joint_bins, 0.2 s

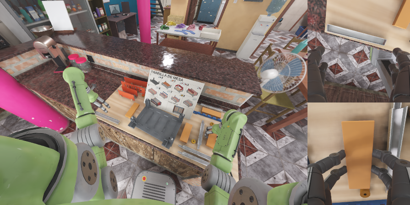R joints 23 -22 67 61 130 134 37, 436 -346 960, 0 0 -100, 33 94 0, 45, tips 18 -30 146, 18 31 146, -18 31 146, -18 -30 146. L joints 36 -7 91 32 68 -157 122, 441 456 1114, 0 0 -100, 0 -100 0, 126, tips 18 74 147, 18 -74 147, -18 -74 147, -18 74 147. Torso joints 827. Base. Camera 109 13 1668, 62 11 -78, 17 -99 0

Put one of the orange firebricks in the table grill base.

123 124 145 125 115 146 120 62 128 128 128 128 128 128 128 128 128 128 128 128 128 128 128 128 128 128 128 255 128 128 128 128 128 128 128 128 128 128 128 128 128 128 128 128
